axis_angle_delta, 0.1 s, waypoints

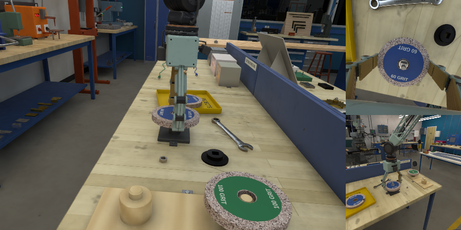R 549 -641 67, 0 0 -100, -99 -11 0, 144. Base. Camera -151 -644 358, 92 2 -38, 4 -100 6

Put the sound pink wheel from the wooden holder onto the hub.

position: 0.0 0.0 -0.2; rotation: -0.06 0.44 0.90 0.6; gripper: 16.2
base: 0.0 0.0 0.0
